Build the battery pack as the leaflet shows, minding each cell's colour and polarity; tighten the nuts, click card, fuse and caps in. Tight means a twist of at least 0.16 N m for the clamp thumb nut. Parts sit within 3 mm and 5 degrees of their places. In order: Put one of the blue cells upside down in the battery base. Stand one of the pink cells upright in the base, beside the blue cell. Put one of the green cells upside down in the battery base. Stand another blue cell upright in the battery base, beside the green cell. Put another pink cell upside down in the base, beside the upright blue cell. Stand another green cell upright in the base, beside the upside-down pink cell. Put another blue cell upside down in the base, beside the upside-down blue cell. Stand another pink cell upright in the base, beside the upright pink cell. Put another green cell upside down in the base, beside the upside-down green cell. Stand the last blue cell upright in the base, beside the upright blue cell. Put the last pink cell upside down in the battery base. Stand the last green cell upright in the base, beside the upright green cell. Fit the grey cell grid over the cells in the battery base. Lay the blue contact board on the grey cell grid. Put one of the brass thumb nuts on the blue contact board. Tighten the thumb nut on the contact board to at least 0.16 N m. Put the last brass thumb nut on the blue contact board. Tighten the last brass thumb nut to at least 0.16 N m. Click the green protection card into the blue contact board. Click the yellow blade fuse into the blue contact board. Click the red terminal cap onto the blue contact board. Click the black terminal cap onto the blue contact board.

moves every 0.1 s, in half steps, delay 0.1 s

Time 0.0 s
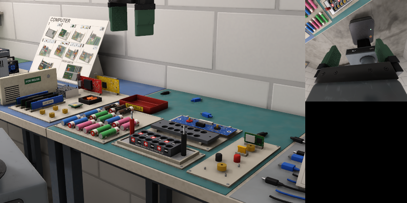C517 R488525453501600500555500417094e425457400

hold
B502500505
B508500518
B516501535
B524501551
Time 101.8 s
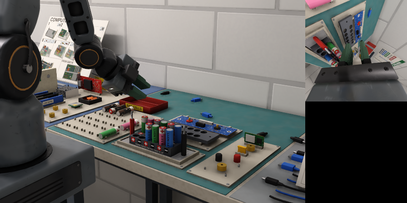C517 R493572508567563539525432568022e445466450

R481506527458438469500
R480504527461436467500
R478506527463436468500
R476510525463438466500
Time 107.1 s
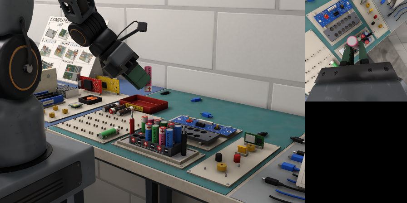C517 R494561489569572498527472408016e441461439

R484538483535556510500
R488572488525540506500
R493586493512520504500
R497582495504506501500
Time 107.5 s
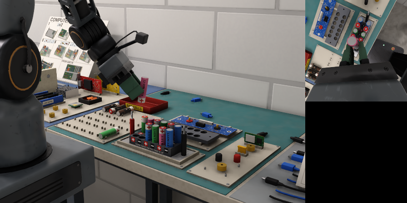C517 R491570485562578491487498401016e443462443

R500568500
R500550502
R498526500
hold
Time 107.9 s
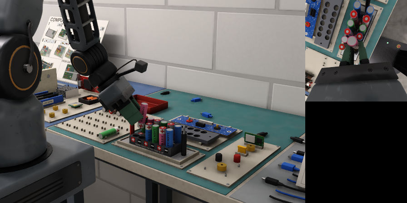C517 R490585485561578490484500401016e447470456

hold
hold
R506504499500512500500
R511508498500522500500
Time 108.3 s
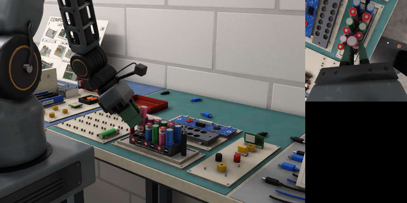C517 R490586485561579491485500401016e447470457

R510508500500516500500
R506504499500506500500
hold
R500502500
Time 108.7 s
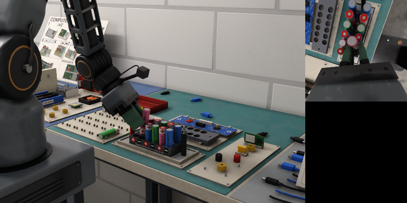C517 R492587485560579484474500403016e449472459

R500518500
R500534500
R500526500
hold
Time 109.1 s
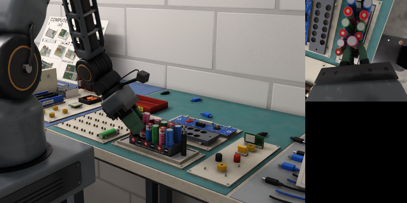C517 R492591485560579484474500403016e450474462

R502502498
hold
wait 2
R502502498500500500510
R502502500500500500506
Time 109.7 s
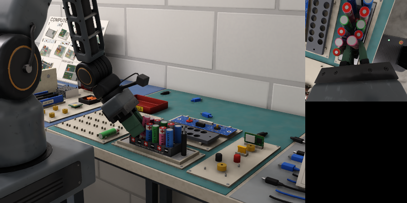C517 R492592485560579484474500403016e450475463

hold
hold
R500500498
hold
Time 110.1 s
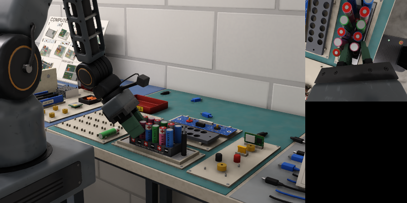C517 R492593485560579484474500403023e450476463

hold
hold
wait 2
R500468500
R500438502499500504500
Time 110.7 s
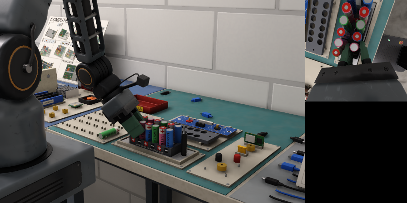C517 R492593485560579484474500403022e450475463

R493422507496494514500
R488426514492486527500
R480454521488478539500
R476486525484472548500
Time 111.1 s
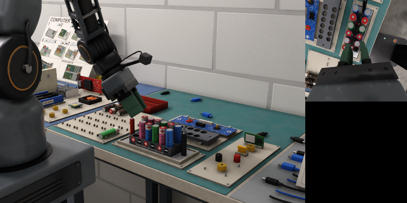C517 R490577486552584484479495402022e446466450

R473506528481468556500
R469514530480466560500
R465514529480464564500
R463512531479462570500
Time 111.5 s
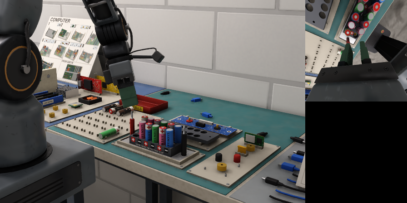C517 R485577492520596481507479403022e449467450

R460512532478460574500
R463512531478460574500
R465510529479460572500
R465510527479460570500
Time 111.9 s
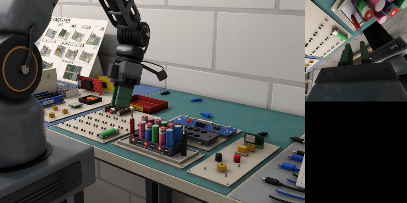C517 R476579499477590464547478415022e458478462

R468524525479464566500
R474540522481470556500
R486554512489482533500
R496556501496494512500
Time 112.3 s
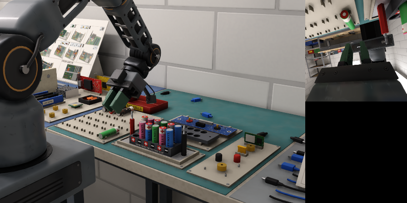C517 R470584505451565442575497434022e464498476

R498536498
hold
hold
hold
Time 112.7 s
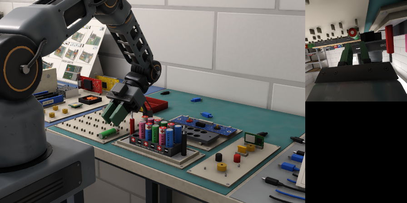C517 R469592505449561439577500436022e465506480

R500516498
R500530498500498500500
R500530498
R500522498
